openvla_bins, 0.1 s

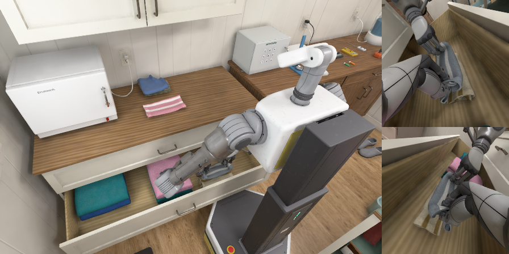R 247 254 1533, -3 71 71, -93 25 -28, 8, tips 16 37 134, 26 60 136, 6 62 135, -11 55 132. L 84 302 1479, -2 71 71, -83 38 -41, 5, tips 17 -38 134, 26 -58 136, 7 -61 136, -12 -54 130. Base. Camera 1375, 3 -71 -71

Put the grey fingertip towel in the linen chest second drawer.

129 134 134 129 130 127 0 128 128 128 128 128 128 128 128 128 128 128 128 129 134 134 127 128 128 0 128 128 128 128 128 128 128 128 128 128 128 128 128 128 128
